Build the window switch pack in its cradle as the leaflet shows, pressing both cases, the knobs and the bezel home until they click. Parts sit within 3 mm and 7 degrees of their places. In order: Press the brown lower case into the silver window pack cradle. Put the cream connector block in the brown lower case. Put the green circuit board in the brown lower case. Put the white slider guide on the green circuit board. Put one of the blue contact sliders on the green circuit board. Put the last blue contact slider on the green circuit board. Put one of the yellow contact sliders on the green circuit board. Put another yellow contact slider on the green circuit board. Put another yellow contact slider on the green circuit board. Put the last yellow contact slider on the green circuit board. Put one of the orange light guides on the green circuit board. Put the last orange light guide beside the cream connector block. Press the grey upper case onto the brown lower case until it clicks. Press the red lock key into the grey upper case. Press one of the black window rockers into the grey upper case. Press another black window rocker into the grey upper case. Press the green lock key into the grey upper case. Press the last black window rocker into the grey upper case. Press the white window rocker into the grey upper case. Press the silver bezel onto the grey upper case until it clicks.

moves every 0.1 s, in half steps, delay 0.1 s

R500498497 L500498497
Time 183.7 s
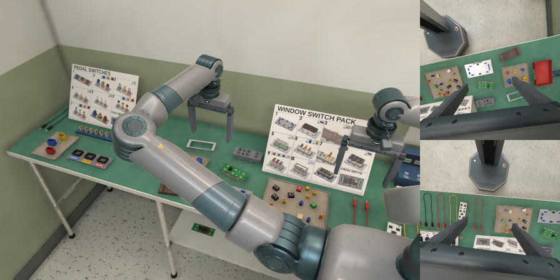C541 R612680410500600500409500542128e691634388 L497678462500600500409500542128e451620391

B500502500
L502498496 B500506500
B499511500
B499518500
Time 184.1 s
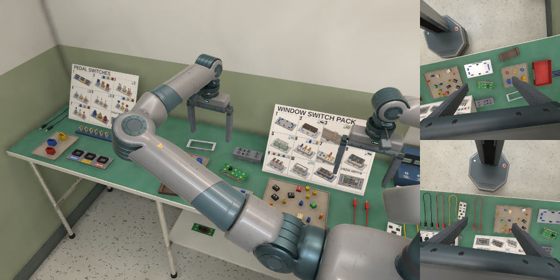C541 R611680410500600500409500542128e690634388 L496678463500600500409500542128e451620391

B498524500
B498530500
B497535500
B497540500
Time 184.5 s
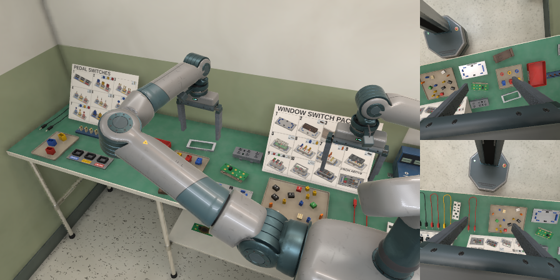C541 R602680413500600500409500542128e681634392 L487678466500600500409500542128e442620395

B497545500
B497549500
B496554500
B496557500
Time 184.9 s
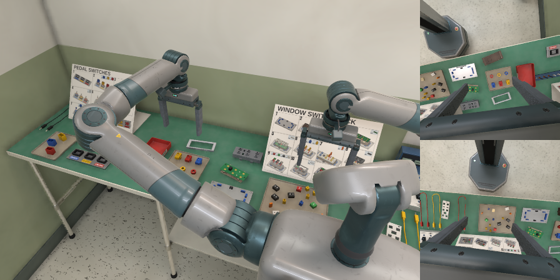C541 R582680421500600500409500542128e664634398 L468678473500600500409500542128e424620401

B496561500
R502498496 B496563500
B496566500
B496567500
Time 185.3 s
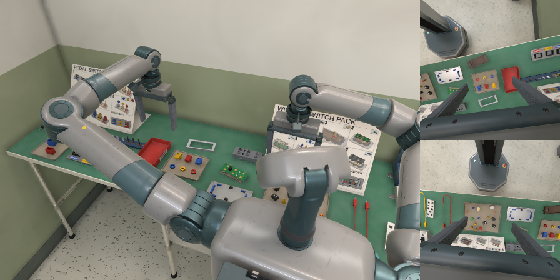C541 R558680430500600500409500542128e640634407 L443678483500600500409500542128e401620410

B495568500
B495569499
B495569499
B495569500
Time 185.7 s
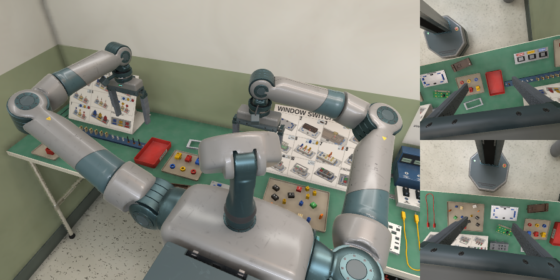C541 R534680439500600500409500542128e614634417 L420678492500600500409500542128e374620420

B495568501
B496566500
B496564500
B496562500
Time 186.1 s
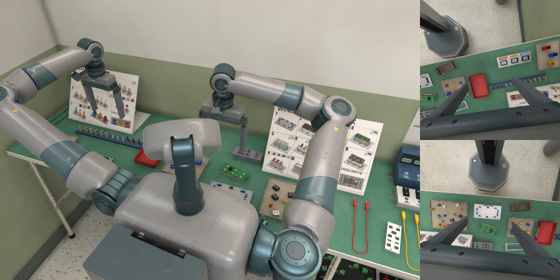C541 R504680450500600500409500542128e587634427 L390679503500600500409500542128e347620430

B496559500
B496555500
B496551500
B497546499
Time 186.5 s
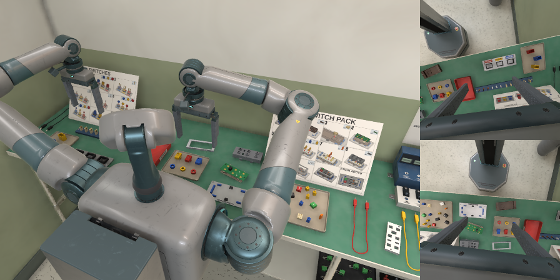C541 R482680459500600500409500542128e564634436 L367679511500600500409500542128e324620439

B497542499
B498537500
B498532500
B498526500
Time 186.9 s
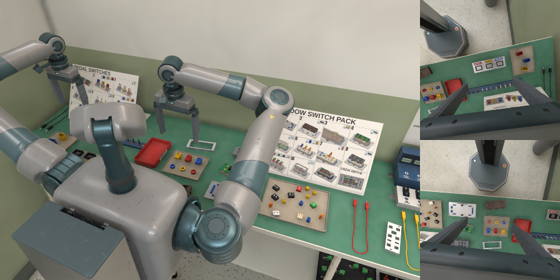C541 R466680465500600500409500542128e547634442 L351678518500600500409500542128e307620446

B498520500
B499514500
B500508500
L503496497
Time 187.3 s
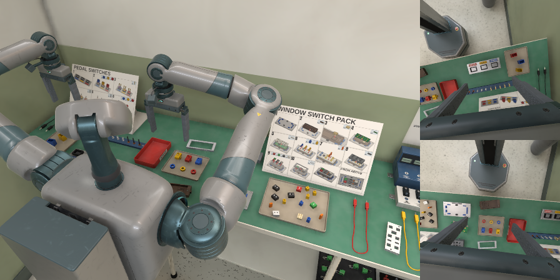C541 R458680467500600500409500542128e539634445 L344678520500600500409500542128e299620449

hold
hold
hold
hold
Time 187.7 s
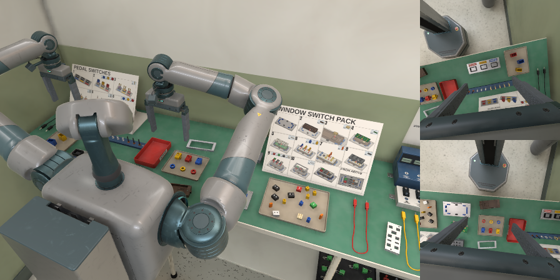C541 R459680468500600500409500542128e538634445 L344678521500600500409500542128e298620449

hold
hold
hold
R502522493500496500500e506500497
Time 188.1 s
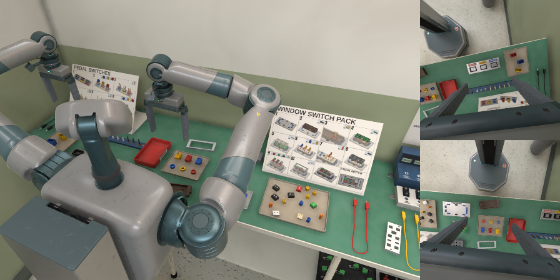C541 R458680468500600500409500542128e538634446 L344678521500600500409500542128e298620449

R499548490500486500500e509504498
R498582486500456500500e511532503
R500602482500424500460
R500612482500400500460
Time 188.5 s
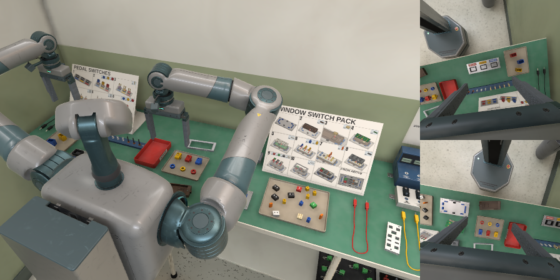C541 R458689466500600500404500528128e539635445 L344678520500600500409500542128e298620449

R500608482501390501460
R498602483501386501481
R500598482500384500500
R500598482500382500500
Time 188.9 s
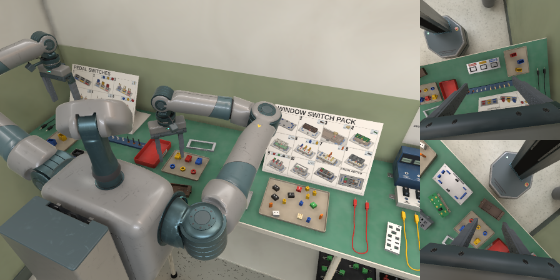C541 R458706464500600500404500471070e541651447 L344678521500600500409500542128e298620449

R498598483500384500500
R498604483500386500500
R498606483500394500500
R499594484500418500500
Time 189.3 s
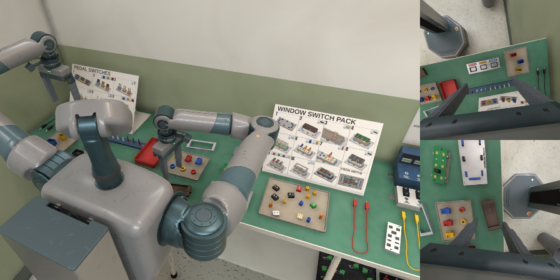C541 R458724461500600500445500416070e541665448 L344678521500600500409500542128e298620449

R501574489501448501500
R502542493501476501500
R502518496
hold
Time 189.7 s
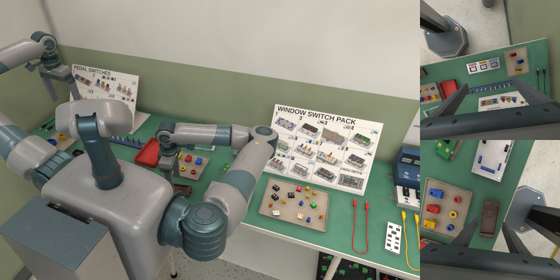C541 R457739460500600500482500402070e541675447 L344678521500600500409500542128e298620449

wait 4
R502496496
hold
hold
hold
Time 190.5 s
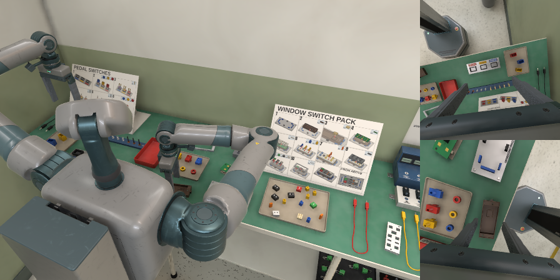C541 R457739459500600500482500402070e542675446 L344678521500600500409500542128e298620449

R501514501
R500530506
R501544504
R501546501
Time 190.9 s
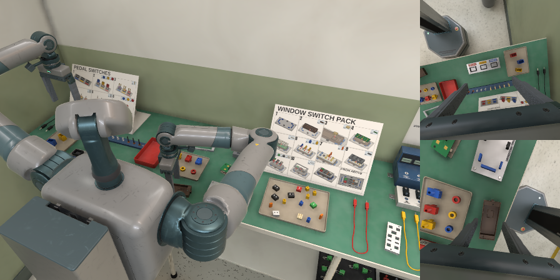C541 R457741460500600500482500402070e541676446 L344678521500600500409500542128e298620449

R501536499
R500522497
hold
hold
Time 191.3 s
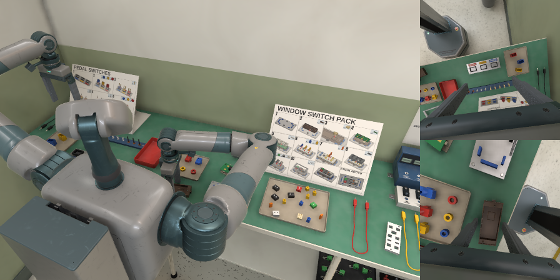C541 R457748461500600500482500402070e541681446 L344678521500600500409500542128e298620449

R500500497
R500500497501500499474
hold
hold
